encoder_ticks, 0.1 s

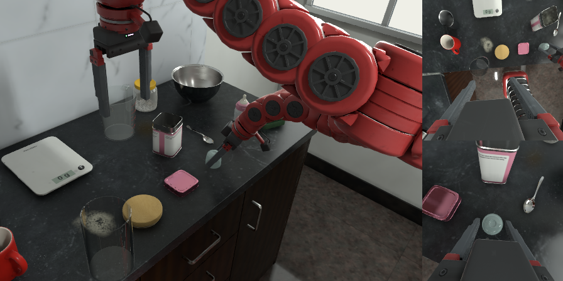R joints 17 7 -25 16 -38 -21 -16, 668 8 26, 48 15 -86, 31 -95 0, 58. L joints 72 37 -31 5 21 -40 -1, 610 369 386, 0 0 -100, 0 -100 0, 80. Torso joints 805. Camera 127 736 735, 50 -64 -58, -75 -65 8
2241,2129,1761,2225,1613,1808,1871,58,2869,2468,1695,2106,2286,1598,2034,80,805

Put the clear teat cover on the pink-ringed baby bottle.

2240,2130,1761,2224,1611,1808,1875,55,2869,2468,1695,2106,2286,1598,2034,80,805
